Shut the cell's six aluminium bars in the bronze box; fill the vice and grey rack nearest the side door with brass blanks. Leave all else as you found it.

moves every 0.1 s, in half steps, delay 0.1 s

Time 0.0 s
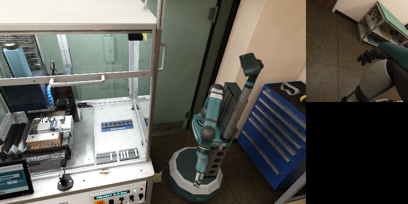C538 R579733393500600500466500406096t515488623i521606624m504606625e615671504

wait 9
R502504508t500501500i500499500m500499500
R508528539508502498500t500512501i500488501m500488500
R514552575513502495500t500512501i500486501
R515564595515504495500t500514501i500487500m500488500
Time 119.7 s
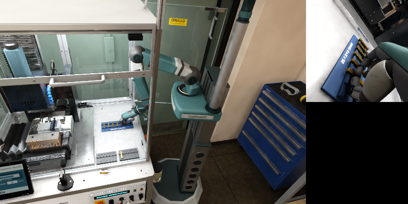C538 R468746497477596513404481479000t518535606i519555607m506543572e487614499

R500496500t501507497i501493497m500500497
R500492500m500500497
R500484500m500500497
R502476494498500500500m500500497
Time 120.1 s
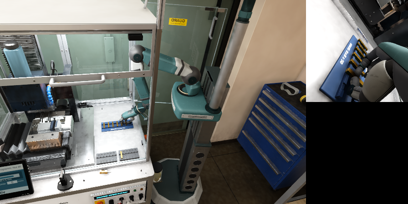C538 R468745497478597514404481479000t518535606i519554608m506543569e487613499

R503466466492498500500
R505462432484494501500m500500497
R508472402478492499500
R509486384472492497500
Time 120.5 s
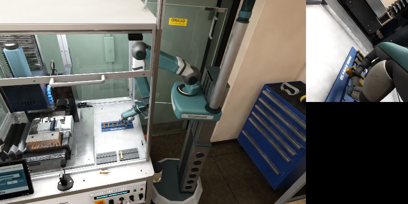C538 R469739490477597507405479478000t518535606i519554608m506543566e490607494

R511492377470492495500m500501498
R511494373470494493500
R510494371470494491500
R510494371472494489500
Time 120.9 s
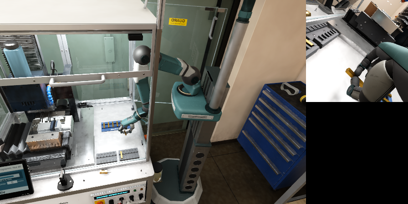C538 R471736461481597484405478478000t518535606i519554608m506544563e495605477

R510494371471494487500
R511500377473496487500
R508518406480498491500
R507534438486498495500
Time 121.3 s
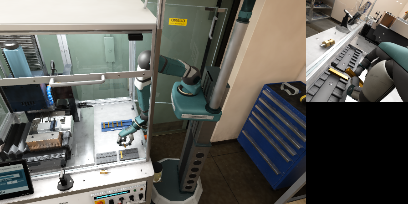C538 R473736435490593465404482479000t518535606i519554608m506544563e502604462

R505528470492500496500
R502510490
hold
hold
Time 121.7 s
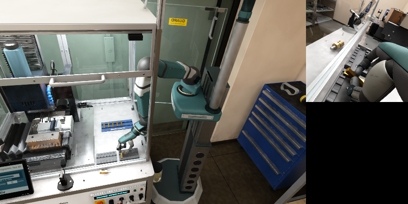C538 R474740429493592461404483479000t518535606i519554608m506544563e502610457

hold
hold
R500506502
R500514502
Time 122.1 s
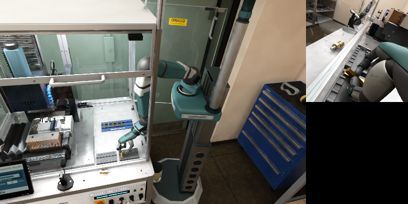C538 R474740429492592461404483479000t518535606i519554608m506544563e502610457

R498516500
R500516498
R500516498
R500512496
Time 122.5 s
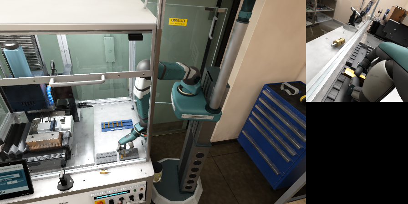C538 R474744428493592461404483479000t518535606i519554608m506544563e501613456

R500510498
R500510498
hold
hold
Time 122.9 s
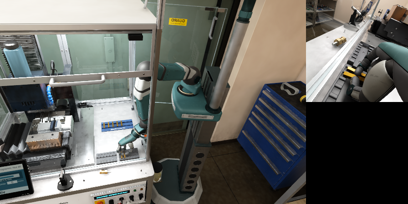C538 R474745428492591460404483479000t518535606i519554608m506544563e501615455

Rt500505498i501495498
R500504498t500502499i500498499
R500498498t500499500i500501500
R498488504t500497500i500503500
R495466526506500504500t500494501i500505500
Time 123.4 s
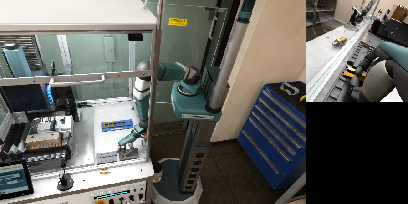C538 R474745428493592461404483479000t518535606i519555608m506544563e501615455

R492450554512500507500t500493502i499510500m500499505
R486462589519502511500t499497500m500500506
R481484617527504513500i499505500m500500506
R478496629530504511500m500500506
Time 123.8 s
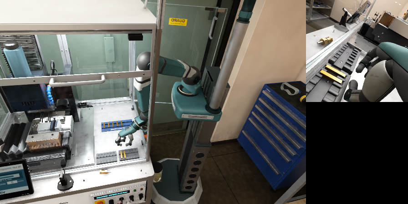C538 R472737442486595470405479478011t518528607i518564608m506544568e500606463

R476496631530504511500m500499505
R478496633532506511500m500500504
R478498633532506509500
R476500633532506505500
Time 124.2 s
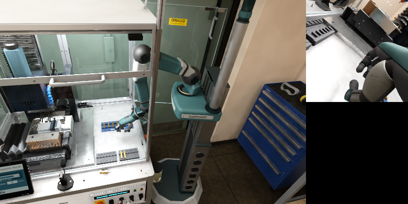C538 R467736470478597493406477476010t517529606i518565608m506543574e494604479

R476504627532506503500
R482524597524504503500
R489542561514504501500
R495534530508502500500
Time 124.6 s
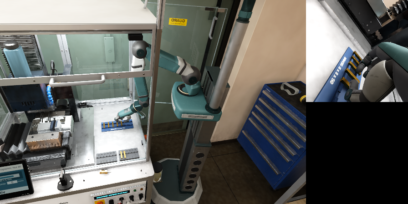C538 R462740493476596512405480476011t517529606i518565608m506544574e491605495

R499514512
hold
R500500502
R498502500t500505500i500495500
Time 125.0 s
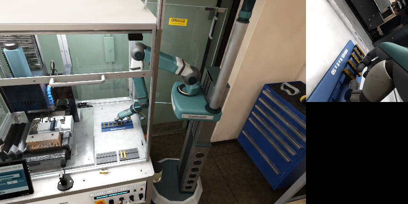C538 R462743495476596515405480476011t517529606i518565608m506544574e489610498

R496510498
R494516496502498500500i500495500
R496514496i501495500
R500510498t500501500i501495500
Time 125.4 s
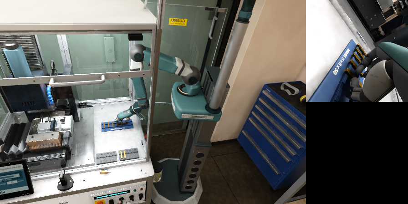C538 R461745495476596515405480475003t517534606i518560608m506544574e488611498

Rt500502500i501495500
Rt500503500i500495500
Rt500503500i500499500
Rt500501499i500498498
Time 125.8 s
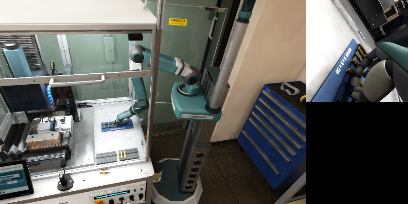C538 R461746495476596515405481474000t517535606i519555608m506544574e487613497

Rt501503497i501495496m500500497
Rt501505496i501493495
Ri501494497m500500497
Rt500507497i501493497m500500497
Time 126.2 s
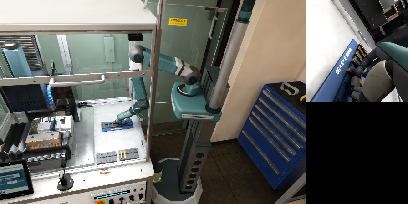C538 R461746495476596515405481474000t518535606i519554607m506544572e487613497

R500496500m500500497
R500492500m500500497
R500486500t501507497m500500497
R502478494498500500500
